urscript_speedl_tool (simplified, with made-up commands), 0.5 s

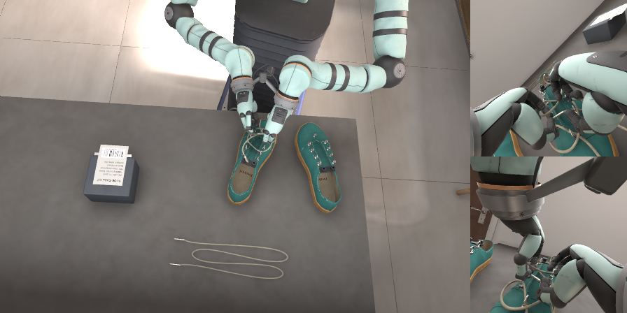R 114 921 467, 40 70 -59, -33 -49 -80, 7, tips 14 25 90, 15 54 91, 5 37 62. L 143 933 454, -13 99 -4, 24 7 97, 0, tips 14 -31 91, 16 -43 92, 5 -37 53. Base. Camera 1014, 6 92 39, 100 -6 0

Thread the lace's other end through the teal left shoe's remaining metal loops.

right: speedl(in_tool([0.007, 0.002, -0.001, -0.03, 0.01, 0.00]), a=5)
right: rq_move(232)
right: set_thumb([0.000, 0.000, 0.000])
right: set_index([0.000, 0.000, 0.000])
right: set_middle([0.000, 0.000, 0.000])
left: speedl(in_tool([-0.008, 0.000, -0.014, -0.03, -0.04, -0.02]), a=5)
left: rq_move(254)
left: set_thumb([0.000, 0.000, 0.000])
left: set_index([0.000, 0.000, 0.000])
left: set_middle([0.000, 0.000, 0.000])
set_base([0.000, 0.000, 0.000])
